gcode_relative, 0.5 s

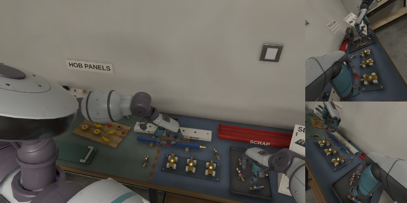R 689 -323 97, 3 12 -99, 70 70 10, 28, tips 21 24 153, 22 91 155, 9 54 93. L 638 31 114, 0 0 -100, -63 78 0, 6, tips 25 -38 134, 27 -74 136, 9 -55 79. Base. Camera -62 -386 954, 66 47 -59, 56 -82 -3

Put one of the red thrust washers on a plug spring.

T1 G91 G1 X0.0 Y0.0 Z0.0 A0.0 B0.0 C0.0 S27.5
T2 G91 G1 X1.2 Y-11.4 Z-24.8 A0.0 B-0.2 C0.4 S0.0
